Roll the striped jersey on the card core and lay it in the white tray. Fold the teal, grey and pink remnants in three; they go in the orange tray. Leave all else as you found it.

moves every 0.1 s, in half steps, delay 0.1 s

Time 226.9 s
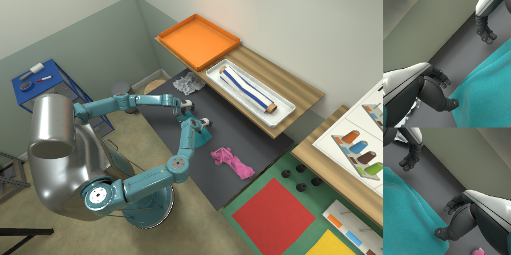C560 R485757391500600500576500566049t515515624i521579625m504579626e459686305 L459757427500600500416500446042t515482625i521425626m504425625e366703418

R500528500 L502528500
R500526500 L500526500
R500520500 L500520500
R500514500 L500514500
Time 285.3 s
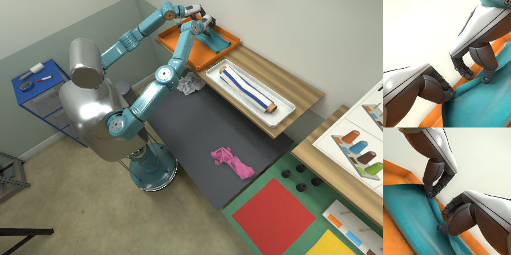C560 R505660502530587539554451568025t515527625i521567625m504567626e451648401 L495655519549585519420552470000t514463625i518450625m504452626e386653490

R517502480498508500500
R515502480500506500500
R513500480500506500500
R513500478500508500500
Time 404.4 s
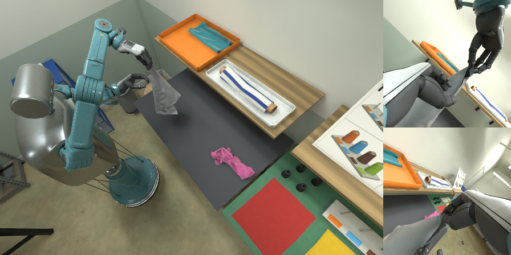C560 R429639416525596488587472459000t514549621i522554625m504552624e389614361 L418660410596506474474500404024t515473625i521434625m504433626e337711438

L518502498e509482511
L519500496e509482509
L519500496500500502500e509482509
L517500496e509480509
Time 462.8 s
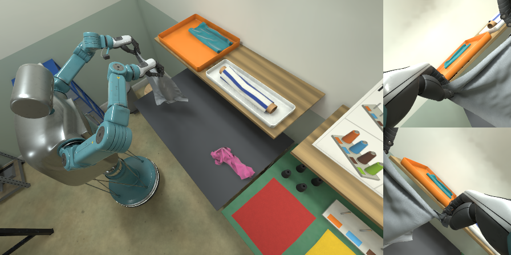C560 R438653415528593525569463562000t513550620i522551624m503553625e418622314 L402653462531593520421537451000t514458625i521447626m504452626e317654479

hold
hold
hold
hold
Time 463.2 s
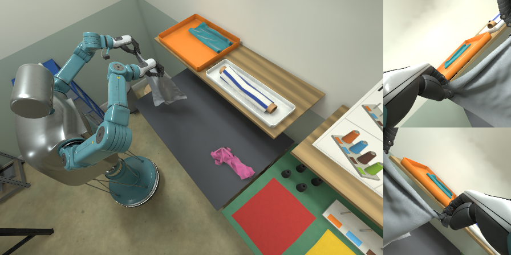C560 R438653415528593525569463562000t513550620i522551624m503553625e418622315 L402653462531593520421537451000t514458625i521447626m504452626e317654479

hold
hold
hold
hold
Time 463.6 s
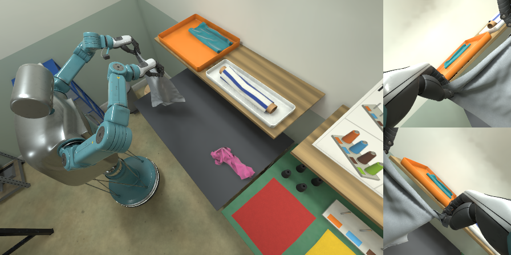C560 R438653415528593525569463562000t513550620i522551624m503553625e418622314 L402653462531593520421537451000t514458625i521447626m504452626e317654479

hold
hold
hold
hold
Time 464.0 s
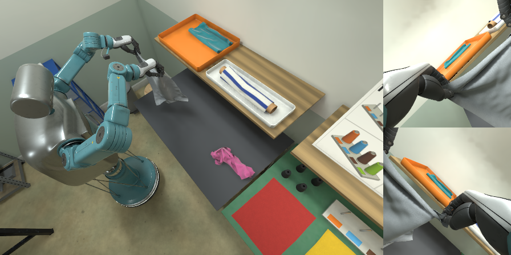C560 R438653415528593525569463562000t513550620i522551624m503553625e418622314 L402653462531593520421537451000t514458625i521447626m504452626e317654479

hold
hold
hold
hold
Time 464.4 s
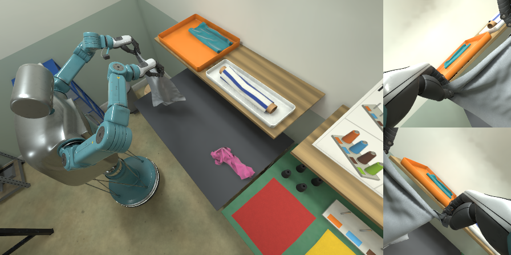C560 R438653415528593525569463562000t513550620i522551624m503553625e418622314 L402653462531593520421537451000t514458625i521447626m504452626e317654479

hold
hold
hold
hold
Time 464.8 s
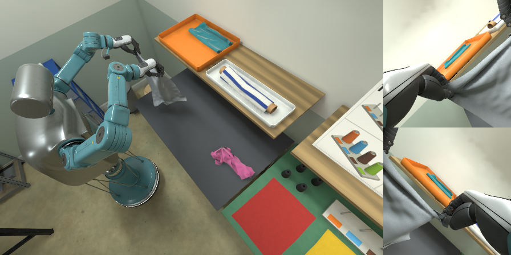C560 R438653415528593525569463562000t513550620i522551624m503553625e418622314 L402653462531593520421537451000t514458625i521447626m504452626e317654479

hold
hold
R498524457 L505522448
R495538435 L507536416
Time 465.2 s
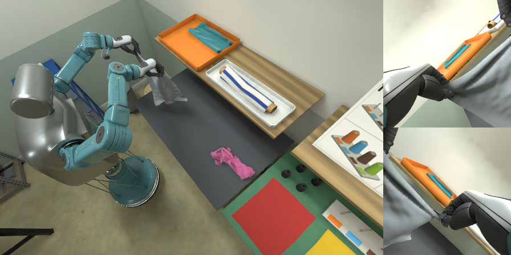C560 R437655412528593524569463562000t513550620i522551624m503553625e419623311 L403654459531593520421537451000t514458625i521447626m504452626e319655478

R499498506e508512513 L507498493
R499442615e490480618 L501442609
R492434650e475468642 L494432651
R494492531 L493490533
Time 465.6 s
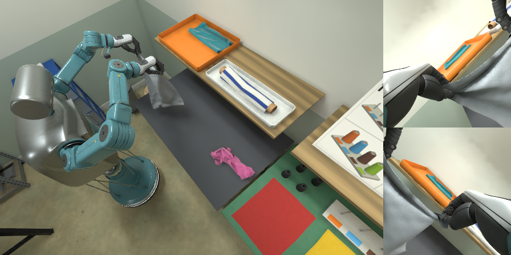C560 R436649426528593524569463562000t513550620i522551624m503553625e417622326 L403648471531593520421537451000t514458625i521447626m504452626e316653479

R503550387 L503548389e528508486
R510574324 L510574324
R503528434e514532441 L503528434
R497464584e500490579 L495466586
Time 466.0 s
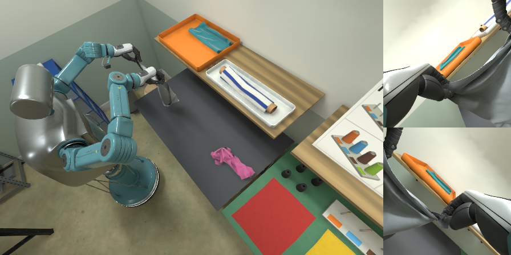C560 R438657404528592526569462561000t513550620i522551624m503553625e422629306 L405657449531593521421538452000t514458625i521447626m504452626e323655476

R491424672e478462661 L492424677
R492454606e480476600 L496452608
R500520456e509512463 L502514458
R511566346e527542356 L506564347
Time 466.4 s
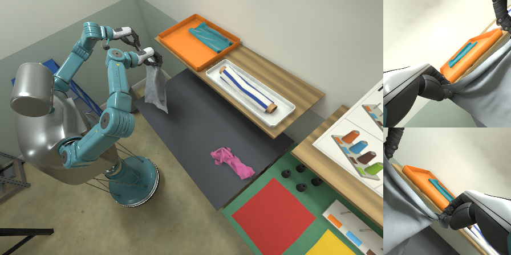C560 R436650422528593524569463562000t513550620i522551624m503553625e420625322 L403650467531593519421537451000t514458625i521447626m504452626e316653479

R507564360 L505562359
R499504496e509516495 L499504496
R494444622e492476620 L495446626
R492428664 L494426669
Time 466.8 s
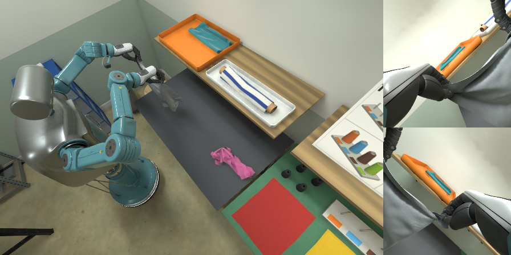C560 R437652416528593525569463562000t513550620i522551624m503553625e422628318 L404652461531593520421537451000t514458625i521447626m504452626e318653478

R497480550 L497476552
R505542406 L502538407
R509576326e526550336 L507576327
R503542406 L504540408
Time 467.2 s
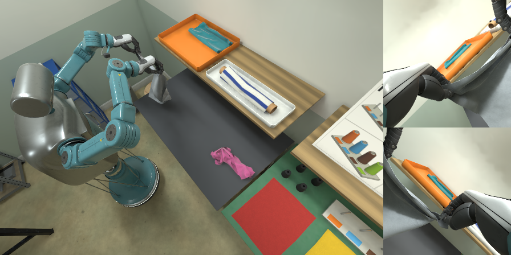C560 R438656408528593525569462562000t513550620i522551624m503553625e423632310 L404656453531593520421537452000t514458625i521447626m504452626e321655476

R497476554 L497474556
R493428658 L495428661e439472530
R494440632 L493438640e450480524
R502496498 L494494513e487498506
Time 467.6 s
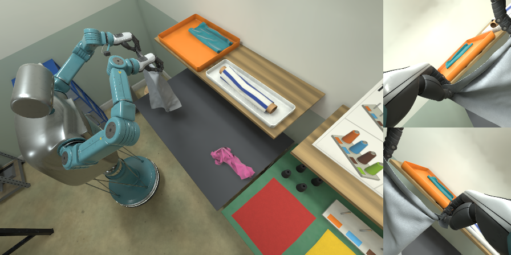C560 R436648428528593524569464563000t513550620i522551624m503553625e420626328 L402648473531593519421537451000t514458625i521447626m504452626e315652479

R511536405t506523487 L498532423e513512496
R511530419 L501528434e515510494
R503512476 L498510484
hold
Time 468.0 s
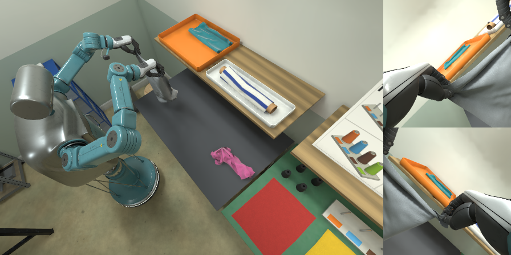C560 R438653414528593525569462562000t513550620i522551624m503553625e423630316 L403652461531593520421537451000t514458625i522447626m504452626e317654479

hold
hold
L500500498
R498500500
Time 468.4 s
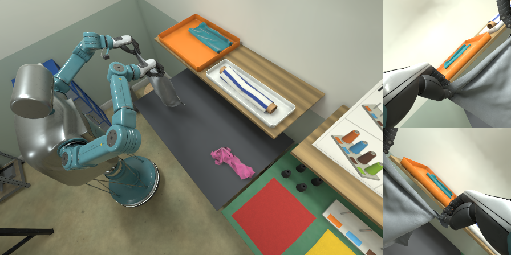C560 R438653415528593525569463562000t513550620i522551624m503553625e423630316 L403653462531593520421537451000t514458625i522447626m504452626e317654479

hold
hold
hold
hold
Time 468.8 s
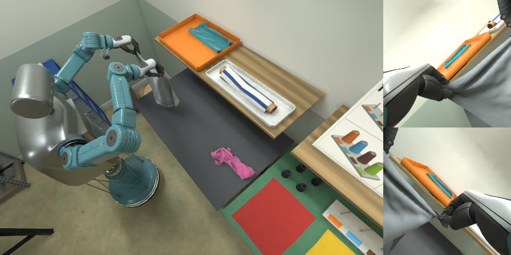C560 R438653414528593525569463562000t513550620i522551624m503553625e423630316 L402653462531593520421537451000t514458625i522447626m504452626e317654479

hold
hold
hold
hold
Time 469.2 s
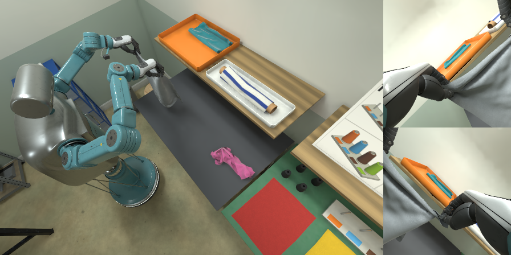C560 R438653414528593525569463562000t513550620i522551624m503553625e423630316 L402653462531593520421537451000t514458625i522447626m504452626e317654479

hold
hold
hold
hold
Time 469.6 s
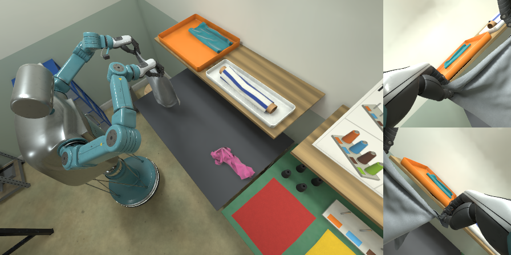C560 R438653415528593525569463562000t513550620i522551624m503553625e423630316 L402653462531593520421537451000t514458625i522447626m504452626e317654479

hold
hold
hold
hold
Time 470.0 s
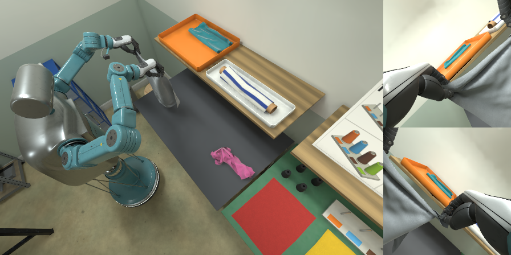C560 R438653415528593525569463562000t513550620i522551624m503553625e423630316 L402653462531593520421537451000t514458625i522447626m504452626e317654479

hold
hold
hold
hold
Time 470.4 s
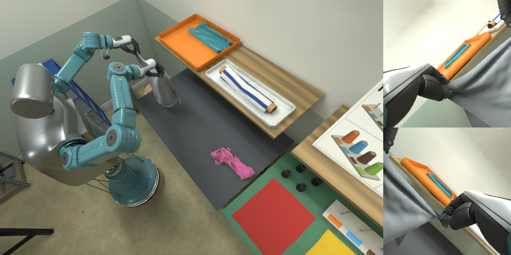C560 R438653415528593525569463562000t513550620i522551624m503553625e423630316 L402653462531593520421537451000t514458625i522447626m504452626e317654479

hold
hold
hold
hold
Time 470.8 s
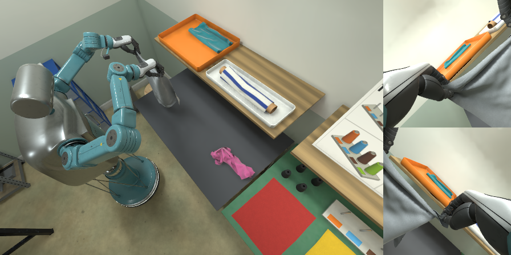C560 R438653415528593525569463562000t513550620i522551624m503553625e423630316 L402653462531593520421537451000t514458625i522447626m504452626e317654479

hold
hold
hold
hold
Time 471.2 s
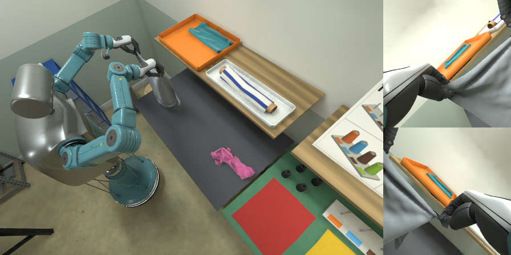C560 R438653415528593525569463562000t513550620i522551624m503553625e423630316 L402653462531593520421537451000t514458625i522447626m504452626e317654479

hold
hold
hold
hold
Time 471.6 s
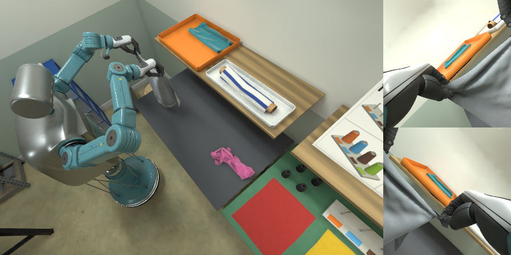C560 R438653415528593525569463562000t513550620i522551624m503553625e423630316 L402653462531593520421537451000t514458625i522447626m504452626e317654479

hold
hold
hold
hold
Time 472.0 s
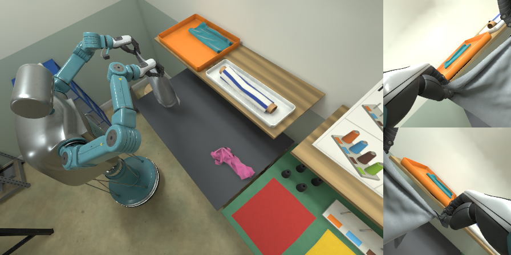C560 R438653415528593525569463562000t513550620i522551624m503553625e423630316 L402653462531593520421537451000t514458625i522447626m504452626e317654479

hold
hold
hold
R493502495 L493502495
R483504488 L482506487
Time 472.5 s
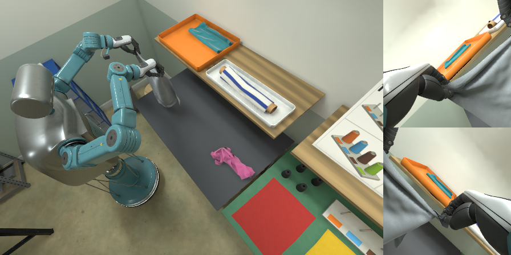C560 R437653414528593525569463562000t513550620i522551624m503553625e423630316 L402653462531593520421537451000t514458625i522447626m504452626e317654479

R474508480 L472512480
R467514477 L465516475
R461520473e497496479 L459520472
R460524470 L457524472
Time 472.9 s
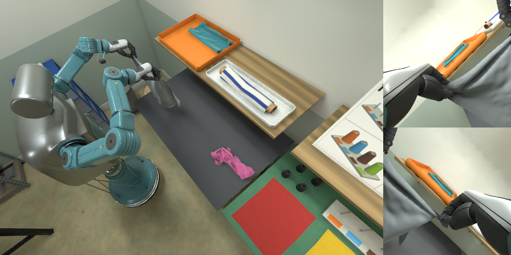C560 R431656409528593525569462562000t513550620i522551624m503553625e422630312 L395656457532593520421537451000t514458625i522447626m504452626e314656480

R458528470 L457528472
R460530470 L459532472
R460536470 L460536470500500500500e483504508
R462540471 L460538470e477492509
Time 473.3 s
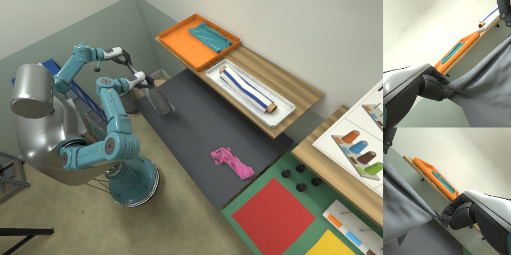C560 R422663403528593525569462562000t513550620i522551624m503553625e423631309 L386663450532593520421538451000t514458625i522447626m504452626e311658482

R467542475500500502500 L465542475e481498508
R476542485 L476542483e489510505
R498540500 L498540498
R518534513 L518534515
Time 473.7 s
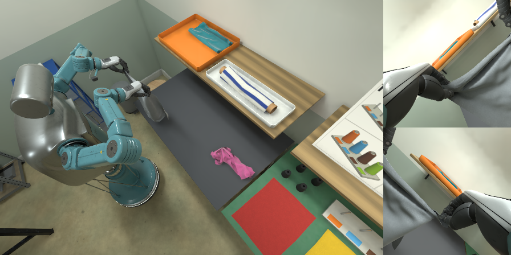C560 R417671399528593525569463562000t513550620i522551624m503553625e424633308 L382671447532592520421538451000t514458625i522447626m504452626e308659483

R535530525 L535530527
R546528532 L546528534
R552528537e508516517 L552528537
R553530537 L553530537
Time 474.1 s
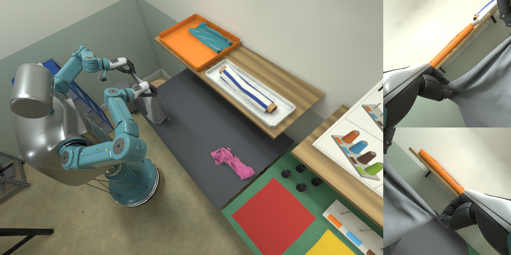C560 R426678406527593525569463562000t513550620i522551624m503553625e426637311 L390678453531593520421537451000t514458625i522447626m504452626e308664483

R548530535 L548530535
R542534530 L542534532
R539536527 L539538527
R537540527 L537540525
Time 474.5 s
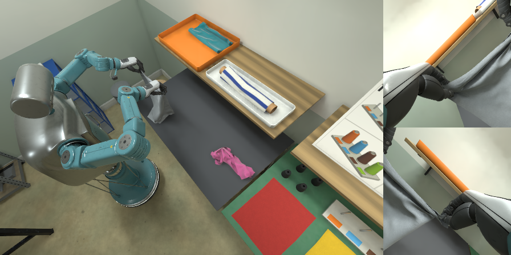C560 R435685413527593525569463562000t513550620i522551624m503553625e428642316 L399685460531593520421537451000t514457625i522447626m504452626e309669483

R535544525 L535542525
R533544525e508522519 L533544525
R531544522e504520519 L531544524e502512498
R531544522e504524519 L531544524e505526495
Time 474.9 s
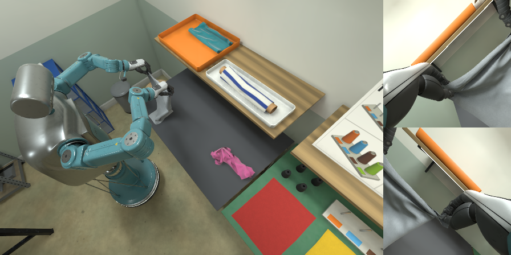C560 R442694418527593525569463562000t513550620i522551624m503553625e429647320 L407694466531593520421537451000t514457625i522447626m504452626e310674482

R531546522e503526521 L531544522e509530491
R532548520 L531548522
R530546520 L529546522
R529546522 L527548522
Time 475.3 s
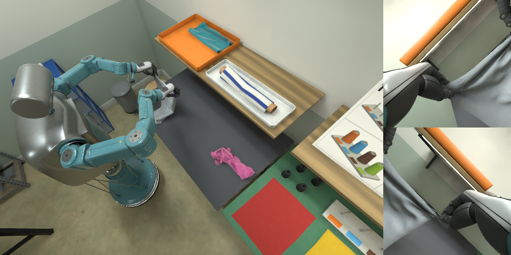C560 R449704423527593525569463562000t513550620i522551624m503553625e430653324 L413704471532593520421537451000t514457625i522447626m504452626e312679480

R530548520 L528550520
R528550520 L528548520
R524546517e499526522 L524544517
R520540515e497518520 L522540515
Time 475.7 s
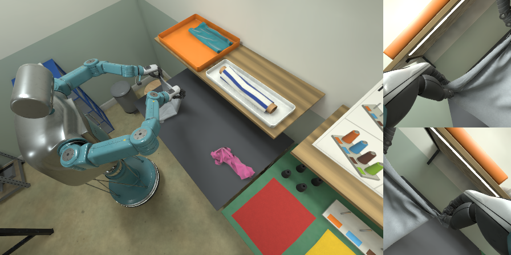C560 R454714427527593525569463562000t513550620i522551624m503553625e430660329 L419714475532593520421537451000t514457625i522447626m504452626e315684478

R517530510 L517534512
R511524508 L511522510
R505514505 L506512503
L502504502
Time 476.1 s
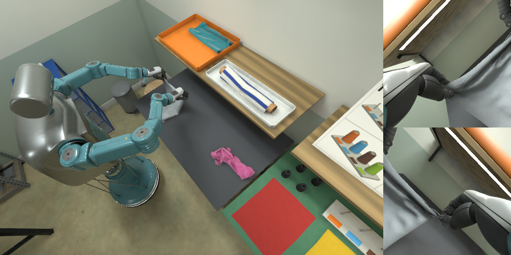C560 R457719429528593525569463562000t513550620i522551624m503553625e429662332 L422719477532593520421538451000t514457625i522447626m504452626e316686476

hold
hold
hold
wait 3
R504488501 L502490500
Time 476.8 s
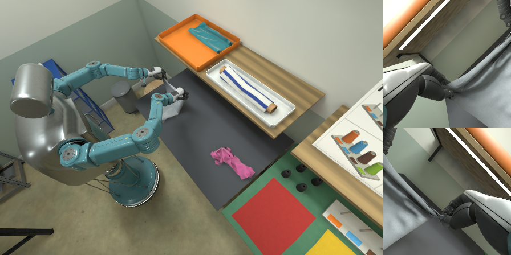C560 R457719429528593525569463562000t513550620i522551624m503553625e429663332 L421719477532593520421538451000t514457625i522447626m504452626e316686476

R506476503500500498500 L504476503
R507462505 L507462505500500498500
R507450505502500498500 L507452507e507472505
R509440505502500498500 L509440507500500498500e509466505
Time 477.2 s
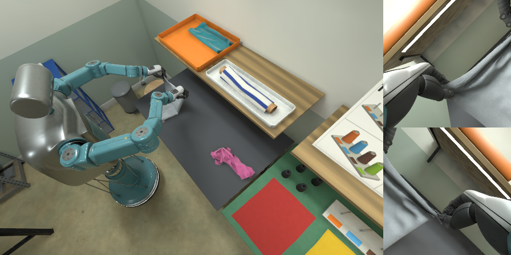C560 R458713430528592525569462562000t513550621i522551624m503554625e429659331 L423714478533592520422538451000t514457625i522447626m504452626e317682477

R511436506503500496500 L509436507500500498500e510470503
R511434506503500496500 L509434507503500496500e508470503
R509434507503500496500 L509434507e510466501
R507432505503500496500 L507432507503500496500
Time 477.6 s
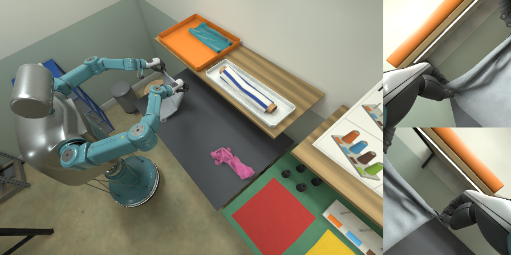C560 R460700431530591527568459561000t513550621i522551624m503554625e428653331 L425700479534591521422540452000t514457625i522447626m504452626e319676477

R505432505503500496500e494466501 L507432505503500496500
R508434503503500496500e492462497 L505432505503500496500
R505432505503500496500 L505432505503500496500
R504432503503500496500 L505434505503500496500
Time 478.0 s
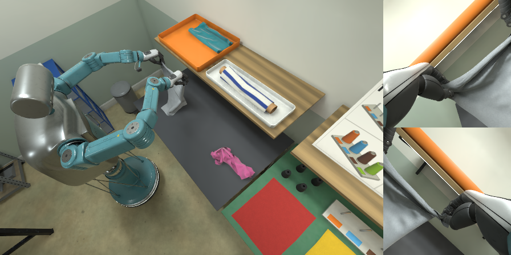C560 R462686433533590529567456560000t513550621i522551624m503554625e427645331 L426685480537590523423543452000t514457625i522447626m504452626e321669477

R504432503504500497500 L504434503503500496500
R504432503504500497500 L502432500503500494500
R502434500504500497500 L502432502503500494500
R500438502503500494500e490472499 L502438502503500494500
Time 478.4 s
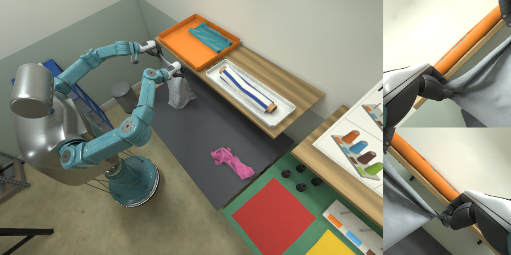C560 R463671433535588531566453559000t513550621i522551624m503554625e426640330 L427671481540589524425546453000t514457625i522447626m504452626e322663476

R502446500503500494500e490472499 L500446500503500496500e504470497
R500458500503500496500 L500456500503500496500e500474498
R500468500 L500470502
R500484500 L500486500
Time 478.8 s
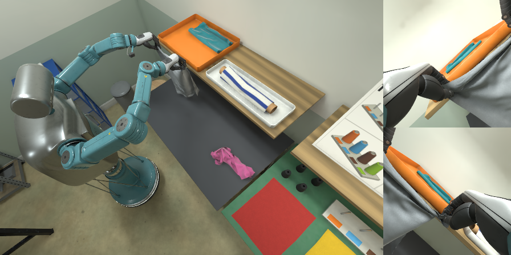C560 R463660433537587533564450558000t513550621i522551624m503554625e424636330 L427661481542587526426549454000t514457625i522447626m504452625e323658476

L500494500
R500500500
hold
hold
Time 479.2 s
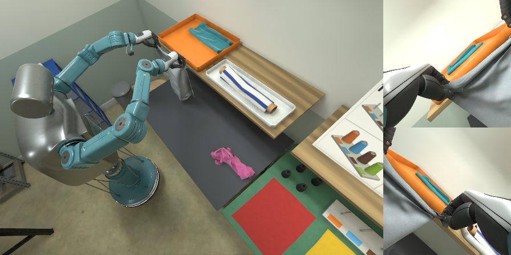C560 R463659433537587533564450558000t513550621i522551624m503554625e424635330 L427659481542587526426549454000t514457625i522447626m504452625e323658476

hold
hold
hold
hold
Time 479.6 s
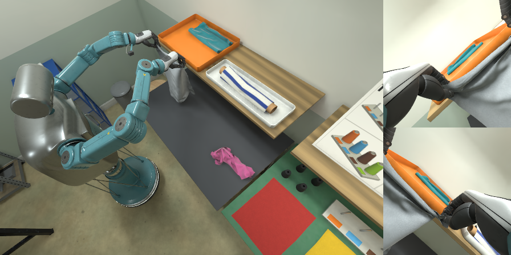C560 R463659433537587533564450558000t513550621i522551624m503554625e424635330 L427659481542587526426549454000t514457625i522447626m504452625e323658476

hold
hold
hold
hold
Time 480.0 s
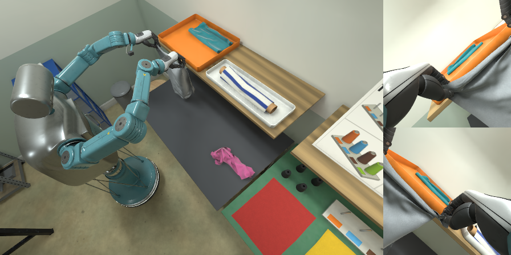C560 R463659433537587533564450558000t513550621i522551624m503554625e424635330 L427659481542587526426549454000t514457625i522447626m504452625e323658476

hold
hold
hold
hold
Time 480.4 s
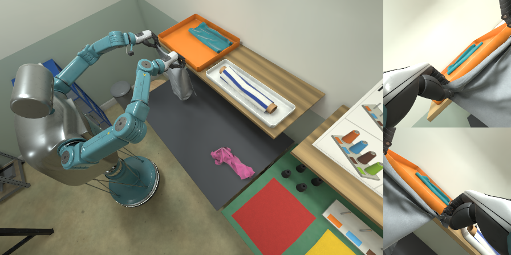C560 R463659433537587533564450558000t513550621i522551624m503554625e424635330 L427659481542587526426549454000t514457625i522447626m504452625e323658476

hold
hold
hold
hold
